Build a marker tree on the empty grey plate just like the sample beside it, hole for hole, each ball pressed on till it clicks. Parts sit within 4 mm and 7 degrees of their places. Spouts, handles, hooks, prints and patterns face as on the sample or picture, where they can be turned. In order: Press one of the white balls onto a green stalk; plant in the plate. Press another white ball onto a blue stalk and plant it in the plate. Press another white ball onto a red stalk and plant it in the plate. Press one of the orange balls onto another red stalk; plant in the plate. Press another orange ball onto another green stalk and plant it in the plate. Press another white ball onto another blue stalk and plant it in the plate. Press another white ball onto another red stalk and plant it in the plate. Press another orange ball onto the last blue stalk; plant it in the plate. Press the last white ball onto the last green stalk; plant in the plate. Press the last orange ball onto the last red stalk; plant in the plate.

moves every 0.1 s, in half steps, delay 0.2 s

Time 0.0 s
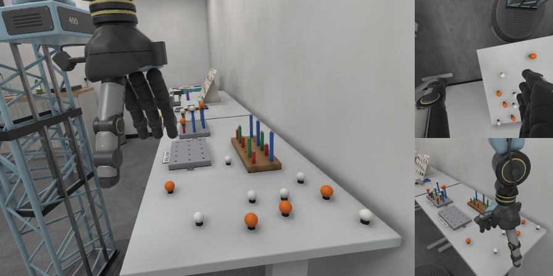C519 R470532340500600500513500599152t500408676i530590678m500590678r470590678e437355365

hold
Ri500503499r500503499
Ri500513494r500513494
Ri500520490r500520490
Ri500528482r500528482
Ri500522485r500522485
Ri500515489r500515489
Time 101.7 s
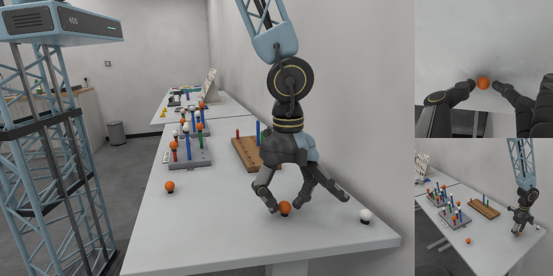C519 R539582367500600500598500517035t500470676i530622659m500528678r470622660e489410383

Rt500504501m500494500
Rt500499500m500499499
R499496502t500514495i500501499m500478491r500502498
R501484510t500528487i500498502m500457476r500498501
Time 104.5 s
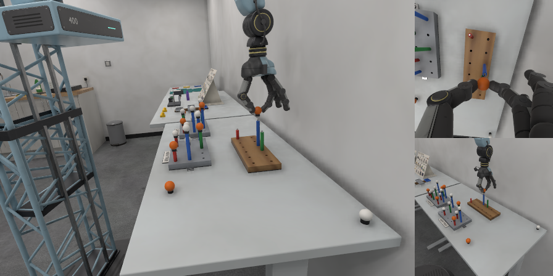C519 R543548466500600500598500518020t500476674i530594676m500520677r470595676e494374457

hold
R501506498
R503514497
R504514499
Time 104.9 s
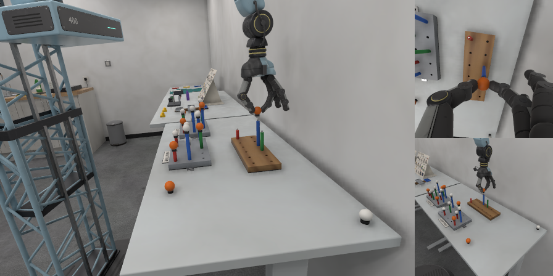C519 R543548467500600500598500518020t500476674i530594676m500520677r470595676e494374458

R502512499
R500512500
R498512501
hold
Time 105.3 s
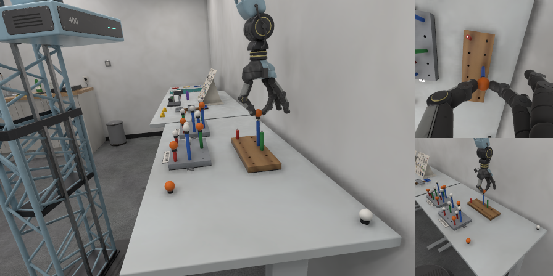C519 R544551467500600500598500518020t500476674i530594676m500520677r470595676e495377458

R500502500
hold
hold
R500506500
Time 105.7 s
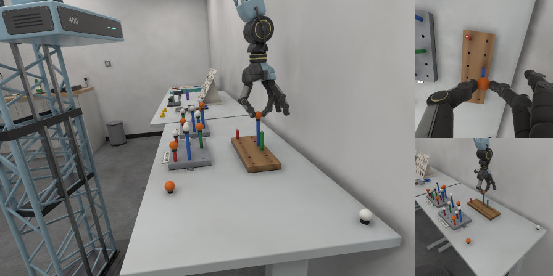C519 R544552467500600500598500518020t500476674i530594676m500520677r470595676e496378458

R498510501
R498516499
R498520499
R498526499
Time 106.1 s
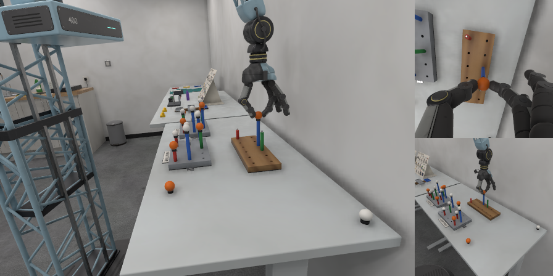C519 R544552467500600500598500518020t500477674i530594676m500520677r470595676e496378458

R498530501
hold
hold
hold
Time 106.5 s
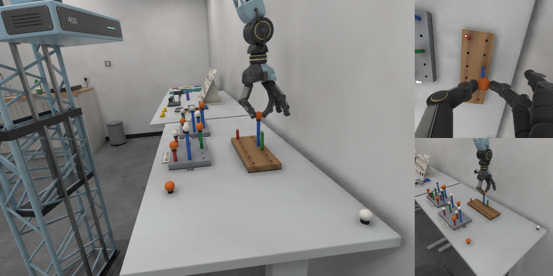C519 R544553467500600500598499518020t500477674i530594676m500520677r470595676e496379458

R496508499
R496488499
R494462500
R487440497500498500500
R461444492500492500500
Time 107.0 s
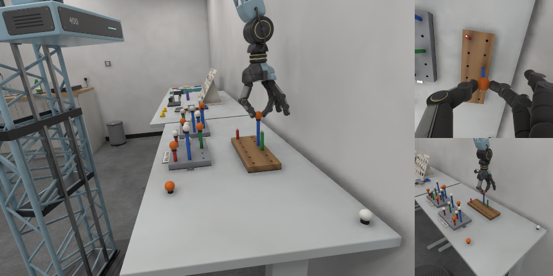C519 R544551467500600500598500518020t500477674i530594676m500520677r470595676e496378458

R435464489499488502500
R415480486499486502500
R405490486500484500500
R398498484500484500500
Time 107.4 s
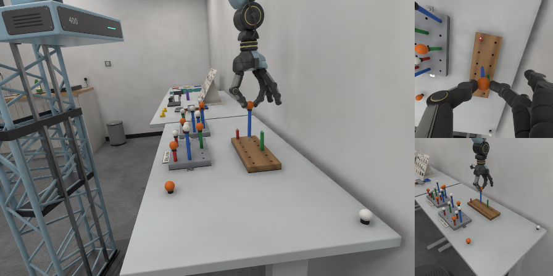C519 R534541465500600500597500524020t500477674i530594676m500520677r470595676e490367456

R398504482501484502500
R400506484501484502500
R400510484499484502500
R405512485499484502500
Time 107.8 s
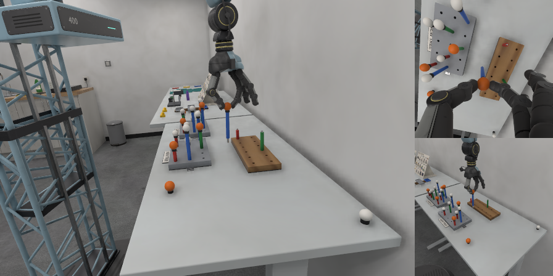C519 R513541462500600500593499536020t500477674i530594676m500520677r470595676e485360455

R413514486501486502500
R435518489500490500500
R456520491500494500500
R479514498
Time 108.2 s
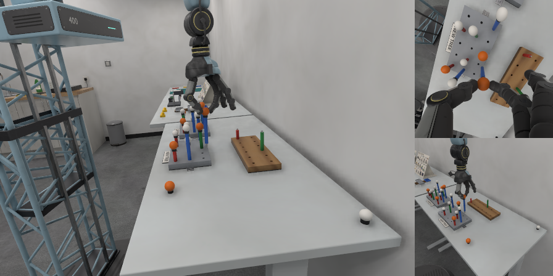C519 R493544459500600500589500546020t500477674i530594676m500520677r470595676e484359457

hold
hold
hold
hold
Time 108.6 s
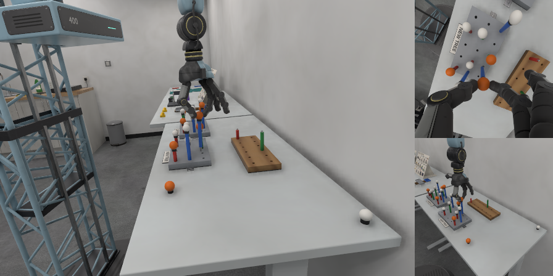C519 R489546458500600500588500547020t500477674i530594676m500520677r470595676e486361459

hold
R499504498501500496500
R499508496502500493500
R498510499503500495500
R500510500
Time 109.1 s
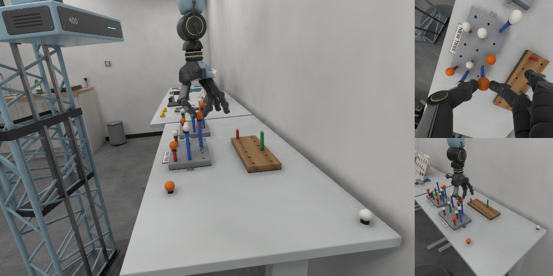C519 R489546458501600501588499547020t500477674i530594676m500520677r470595676e486362459

R500510500
R500510500
R500510500
R500510500
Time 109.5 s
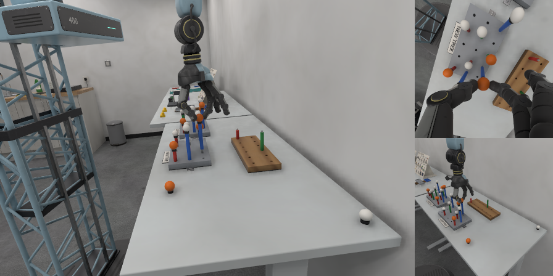C519 R489549458503600502588496547020t500477674i530594676m500520677r470595676e487364459

R500510500
R500510500
R500508500
R499508498
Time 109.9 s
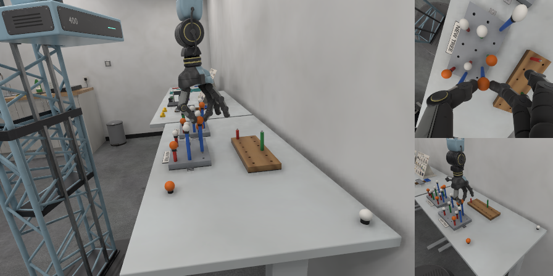C519 R489551458503600502588496547020t500477674i530594676m500520677r470595676e489366459

R498510499
R498510501
hold
hold
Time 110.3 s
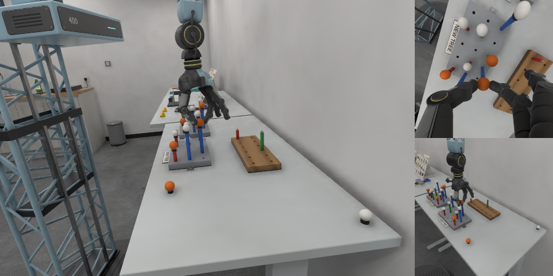C519 R489553458503600502588496547020t500477674i530594676m500520677r470595676e490368459

R500504500t500528487m500456475
R500500500t500510496m500483494
Rt500499500m500499500
R500500500m500501500
hold
R500500500t500500499
R500494500t500498500m500501500
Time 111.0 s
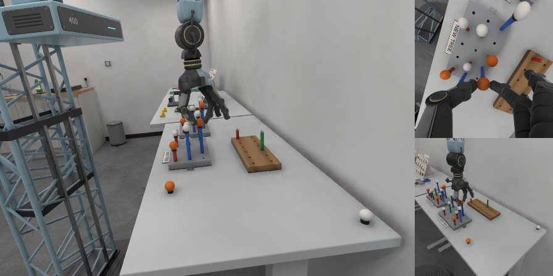C519 R489553458503600502588496547025t500474674i530594676m500522678r470595676e490368459

R499486498t500493501i500510495m500507500r500510495
R499470498t500491501i500517491m500509500r500519489
R503458495499498498500i500517491m500507500r500520488
R518458481498492499500t500497501i500516490m500503500r500518488
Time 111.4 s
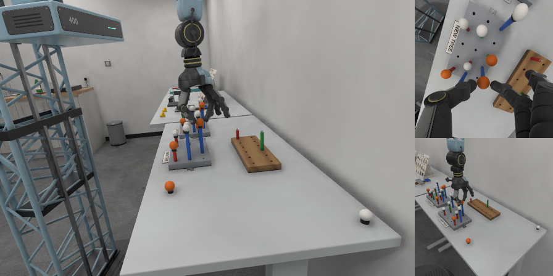C519 R489551458503600502588496547031t500471674i530598674m500526678r470599674e489366459

R533470462498486499500t500500501i500514490r500512491
R556490439498480499500i500512491r500509493
R570506421496474499500i500508493
R574518415495472497500
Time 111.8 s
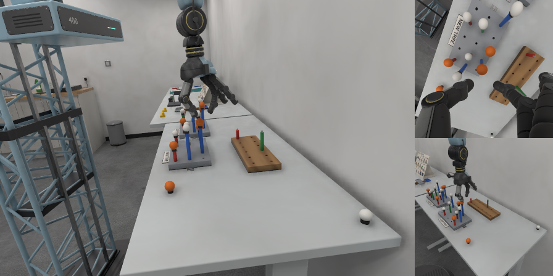C519 R494543452504600501584496554041t500466676i530618662m500531678r470620660e484359455

R573524418495470497500i500501499r500501499
R571526418495470495500i500505496
R571526418495470495500i500505496
R568528421495468495500i500503497
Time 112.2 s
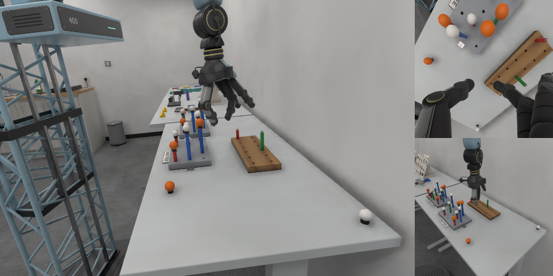C519 R510547434506600498571497571040t500467676i530621661m500531678r470624657e487363440

R566526424496468495500
R567526426496468493500
R564526424496468493500i500503497
R565526426496468493500
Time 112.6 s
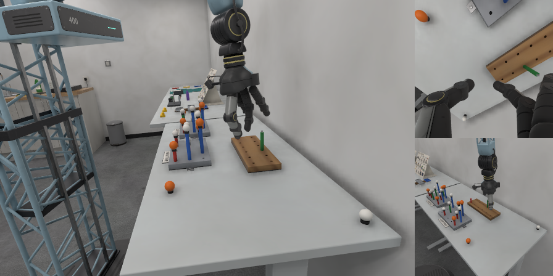C519 R525553418509600497552498585040t500467676i530622659m500531678r470625657e490371424

R564524424496470493500
R566524424498470492500
R566526424498468492500
R566526422498468492500
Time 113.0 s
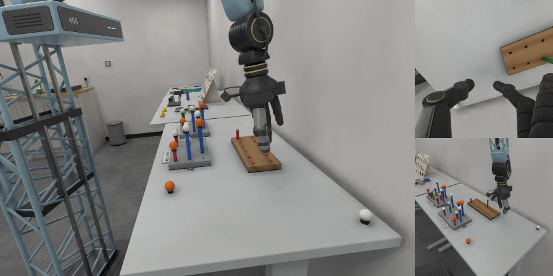C519 R539558402514599497530499595040t500467676i530622659m500531678r470625657e489380406

R568526423498468492500
R570526421500470492500
R571528418500470492500
R572528416500470492500
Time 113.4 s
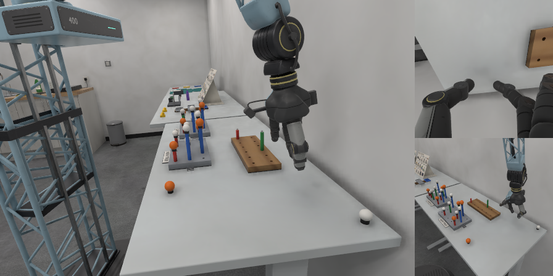C519 R553564385518598499506499600040t500467676i530622659m500531678r470625657e484394383

R573528418500470492500
R572528420500472492500
R566526424500476492500
R552522440500482494500
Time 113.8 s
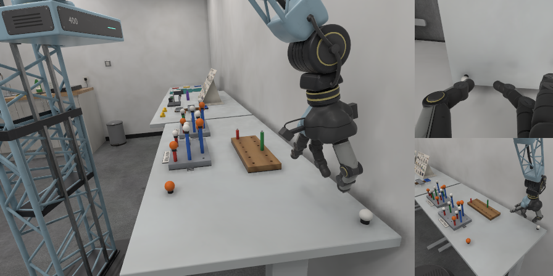C519 R568570368522598504484499599040t500467676i530622659m500531678r470625657e474416363

R538516458500488494500
R522508482
hold
hold
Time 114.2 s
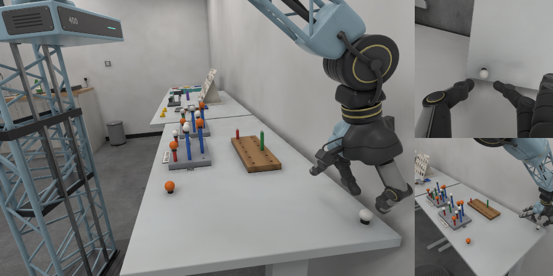C519 R578574355524597508472499596040t500467676i530622659m500531678r470625657e470435357

hold
hold
R500500500
R499506502t500503500i500503497m500497500
R495514504t500504499i500502498m500495499r500499501
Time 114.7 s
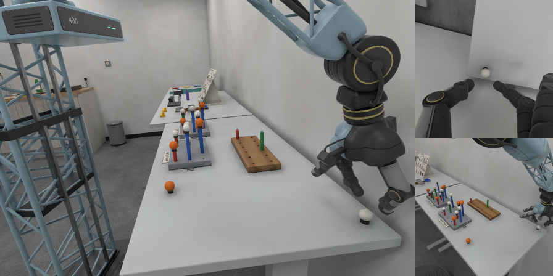C519 R579574356525597507472500596040t500467676i530622659m500531678r470625657e471436357

R495524505t500516495i500499500m500476492r500495504
R497530503t500502500i500503497m500499500r500500499
R498530501t500505499i500503497m500493499r500499500
R500526500t500495502i500506495m500510504r500503497
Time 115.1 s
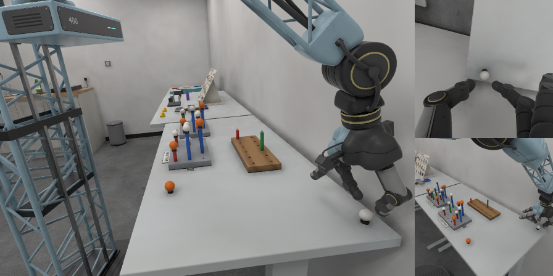C519 R578577356525597507472500596029t500472675i530621661m500524676r470624658e471438358

R500518500i500503497r500502499
R500510500i500505496r500501500
Rr500501500
hold
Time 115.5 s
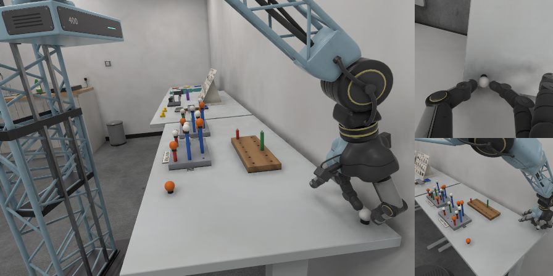C519 R578583356525597508472500596027t500473675i530622660m500524677r470624657e472442359

R500500500
hold
hold
R500500500t500502500m500497500
R500502500t500504500m500496500
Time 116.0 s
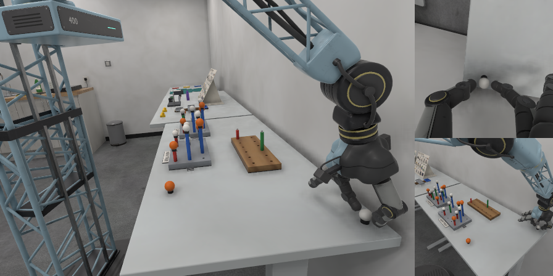C519 R578583356525597507472500596031t500472675i530624657m500526678r470625657e472443359

Rm500495500
Rt500504500m500495500
Rt500504500m500495500
R499498502m500495500
R497490511500498500500t500499501m500499500
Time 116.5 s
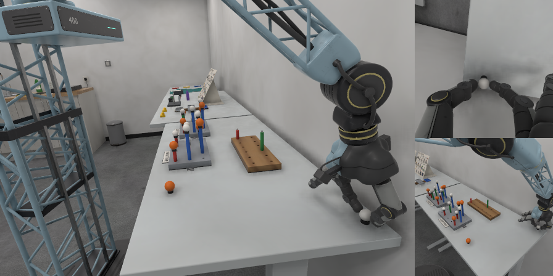C519 R578583356525597507472500596023t500475675i530624657m500521678r470625657e472443359

R492482525500496500500t500513495i500498502m500478490r500498502
R483476550500494500500t500528487i500494505m500458476r500495505
R472472574500490500500t500539478i500493506m500447462r500491508
R468472589501488502500i500492506m500449464r500491507e509436510
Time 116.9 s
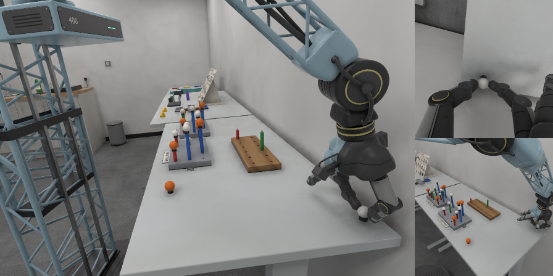C519 R577582359525597508471500596019t500476676i530624657m500518678r470624657e472440359

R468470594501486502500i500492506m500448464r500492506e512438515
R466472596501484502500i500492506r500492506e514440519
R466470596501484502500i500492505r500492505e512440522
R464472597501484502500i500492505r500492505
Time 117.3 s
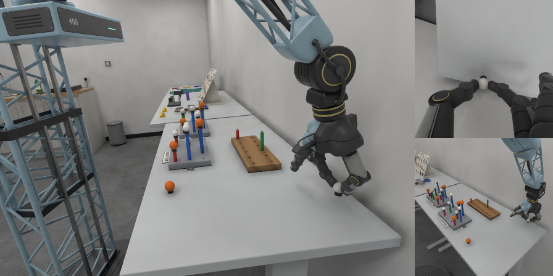C519 R571576376524597509463500593015t500479674i530615665m500517677r470614665e474426361

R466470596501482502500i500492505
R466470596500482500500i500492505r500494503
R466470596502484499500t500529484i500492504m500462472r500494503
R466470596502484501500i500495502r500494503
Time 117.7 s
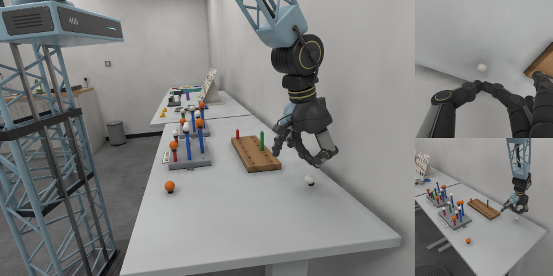C519 R564570397523597512452501588000t500487671i530606671m500503671r470606671e478413368

R471476576501486502500t500493505i500524483m500509507r500522484
R486488539t500495505i500526482m500507507r500524483
Rt500497504m500506506
Rt500501502m500500503
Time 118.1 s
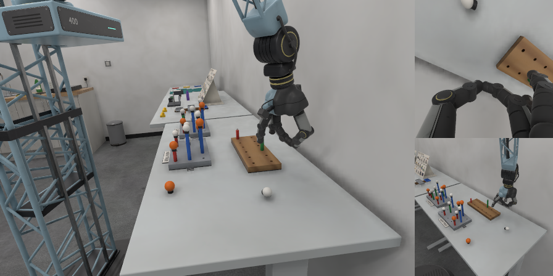C519 R557564416522597515443500582000t500487672i530603672m500504672r470603672e483401378

R499500498500500500500t500504500
Rt500505500m500497500
Rt500506500
R500500500t500505500
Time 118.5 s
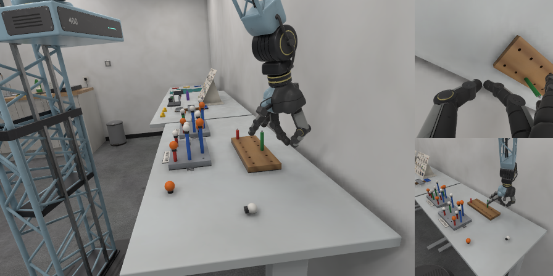C519 R557563417521597515442500581001t500484676i530624657m500508679r470624657e483401378

Rt500512494i500497502m500480490r500498502
Rt500512494i500493506r500493506
Rt500505497i500493506m500489495
Rt500501499i500492506m500496498r500492506
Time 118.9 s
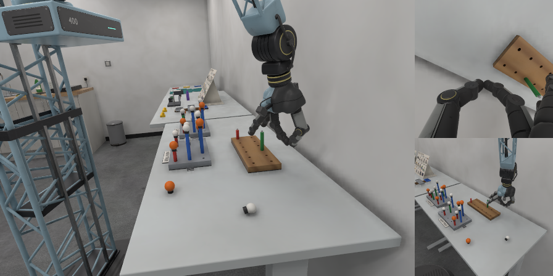C519 R557563417521597515442500581000t500489676i530624657m500508679r470624657e483401379

R496500495498502501500t500500499m500497498r500495504
R485504481497506505500t500494500i500499500m500505500r500500501
R475508468494512510500t500486500i500507495m500516500r500506495
R467512455493516512500t500482500i500508494m500521500r500509493
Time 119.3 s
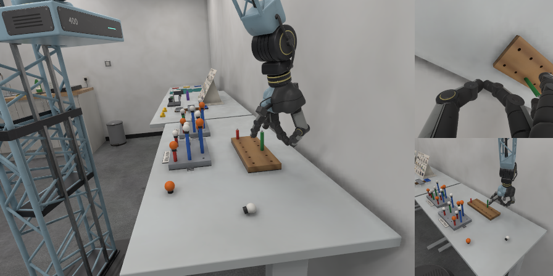C519 R557563417521597514442501582000t500488676i530615664m500507678r470616664e484400379

R465512454492518515500i500507495m500518500
R465514456490520517500i500505496
R468512457490520517500m500504500
R468512457492518517500i500501499
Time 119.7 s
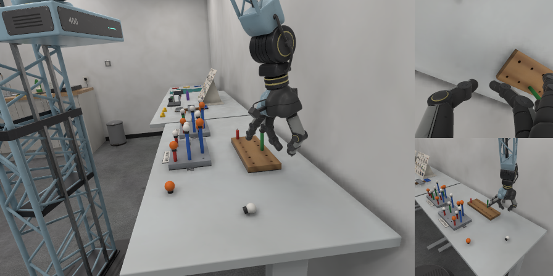C519 R550566408514599508451500587029t500473676i530622659m500525678r470624658e483399380

R469512456493518519500t500500501m500499500
R469512456493520519500t500501500
R471510460495520518500
R471510460495518518500
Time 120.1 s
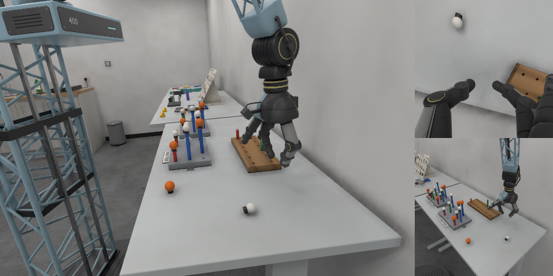C519 R543568399502600501464500593036t500469676i530624657m500529678r470625657e484400380

R470512458495518518500
R470514458495520518500
R469512456496520518500
R469512455497518519500
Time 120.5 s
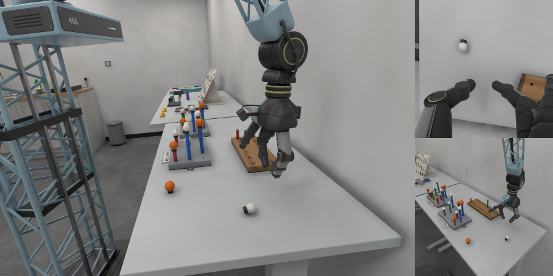C519 R536571390489599497478500598035t500470676i530624657m500528678r470625657e483404378

R466514453499518519500
R467514453499520519500e489536474
R466514451498518517500e486534473
R467512455500514515500
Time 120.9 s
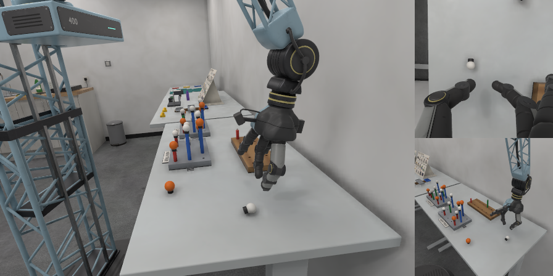C519 R529573380476597498492500600034t500470676i530624657m500528678r470625657e482410374

R474510466499510511500
R485506483
hold
R499498498500500500500
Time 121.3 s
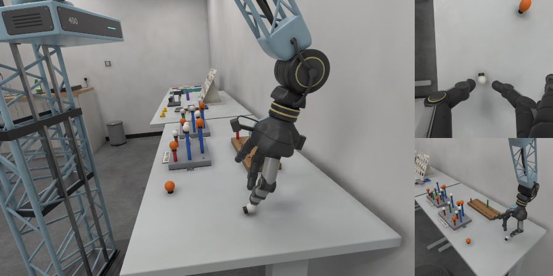C519 R522576371465594501503500600034t500470676i530624657m500528678r470625657e480416369

hold
hold
R502512501t500502500m500498500
R504522501t500506499i500498502m500491498r500499501
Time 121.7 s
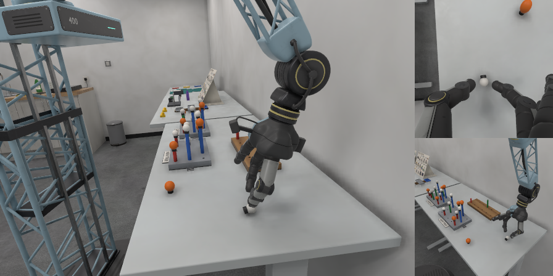C519 R521576370465594501504500600034t500470676i530624657m500528678r470625657e479416369

R502532499t500501500i500501500m500499500r500499500
R500534500t500506499i500499501m500491498r500499501
R500528500t500499501i500501499m500503501r500500499
R500522500m500503501r500504496
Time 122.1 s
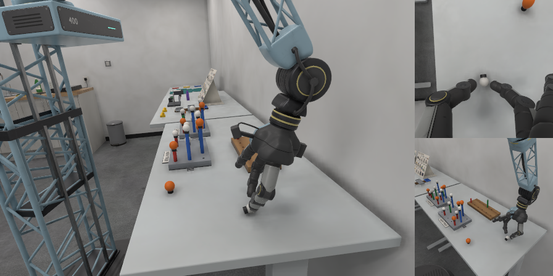C519 R522580371465594501504500600026t500473675i530624658m500523677r470624657e480420369

R500514500r500503497
R500508500i500503497r500505496
Rt500499500
Rr500503497
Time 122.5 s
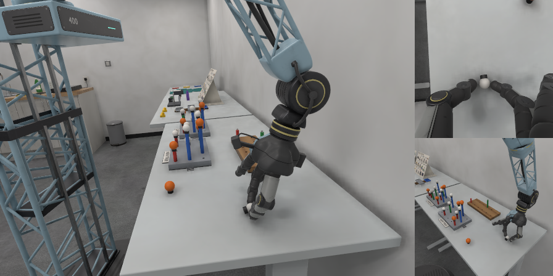C519 R522585370465594501504500600029t500473676i530622659m500525678r470621660e481424369

hold
Rt500499500
Rt500502500i500502498m500498500
Rt500505500m500495500
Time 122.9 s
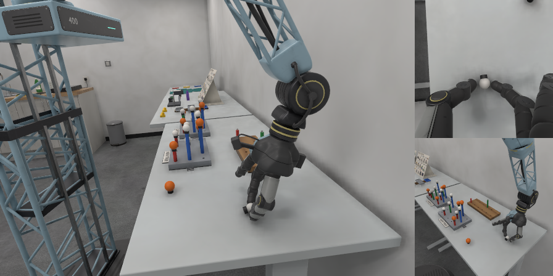C519 R522585370465594501504500600030t500472676i530622659m500526678r470625657e481425370

hold
Rt500505500i500503497m500495500
Rt500505500m500495500
Rt500505500m500495500
Rt500502499i500503497m500496499r500499501
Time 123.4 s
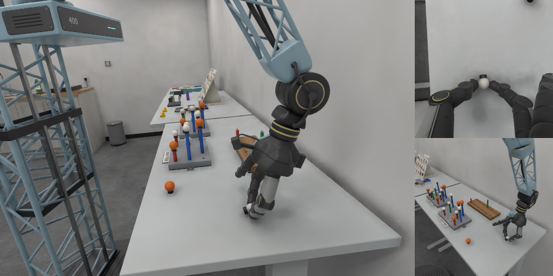C519 R522585370465594501504500600021t500477676i530621660m500521678r470625657e481425370

Rt500503498i500500499m500495497r500493506
Rt500505498i500498502m500492497
Ri500498502m500494498r500493506
Rt500505499r500493506
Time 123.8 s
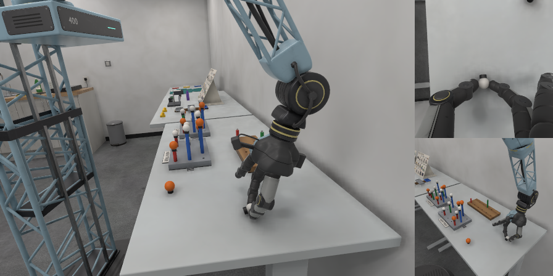C519 R522585370465594501504500600019t500477676i530618662m500520678r470622659e481424370

Rr500494505
Rr500497502
R500498500i500499500r500501499
R498488501500502494500
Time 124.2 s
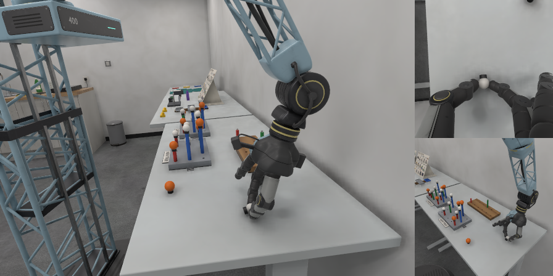C519 R522585370465594501504500600019t500478676i530617663m500520678r470614666e481425370

R498478501501504487500i500499501r500499500
R498476499503508481500i500495503
R496484499504508476500
R495488497503510472500i500498501r500497502
